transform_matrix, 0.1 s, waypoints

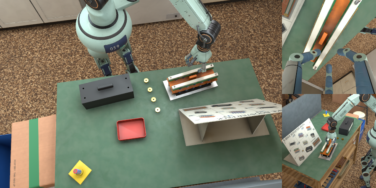R 491 267 132, 1 1 -100, -97 23 -1, 51, tips 0 -33 146, 29 17 147, -29 16 147. Base. Camera 850 -241 1097, -35 18 -92, 51 86 -3
matrix: -0.226 -0.974 0.008 0.491 -0.974 0.226 0.005 0.267 -0.007 -0.006 -1.000 0.132; gripper: 0.051; thumb: 0.000 -0.033 0.146; index: 0.029 0.017 0.147; middle: -0.029 0.016 0.147
base: 0.000 0.000 0.000

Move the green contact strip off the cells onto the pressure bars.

matrix: -0.226 -0.974 0.008 0.491 -0.974 0.226 0.005 0.267 -0.006 -0.006 -1.000 0.111; gripper: 0.050; index: 0.029 0.016 0.146
